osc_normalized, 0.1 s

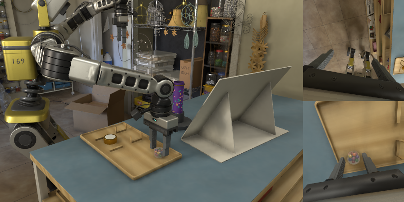R 378 -530 33, 0 0 -100, -38 92 0, 49. L 403 169 313, 0 0 -100, 0 -100 0, 110. Base. Camera 119 -1213 441, 30 90 -32, 95 -31 2

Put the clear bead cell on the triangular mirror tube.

[0.000, 0.000, 0.000, 0.000, 0.000, 0.000, 0.83, 0.000, 0.000, 0.000, 0.000, 0.000, 0.000, -1.00, 0.000, 0.000, 0.000]
